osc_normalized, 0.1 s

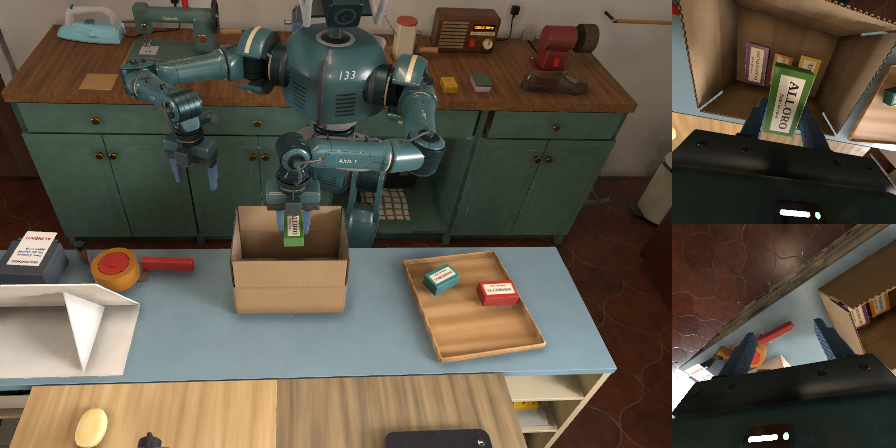R 450 -217 240, 0 0 -100, 1 100 0, 80. L 524 59 239, 0 1 -100, -35 94 1, 43. Base. Camera 1307 334 1056, -70 -16 -69, -28 96 6

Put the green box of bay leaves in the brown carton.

[0.000, 0.000, 0.000, 0.000, 0.000, 0.000, -0.45, 0.002, -0.007, 0.000, 0.000, 0.000, 0.000, 0.45, 0.000, 0.000, 0.000]
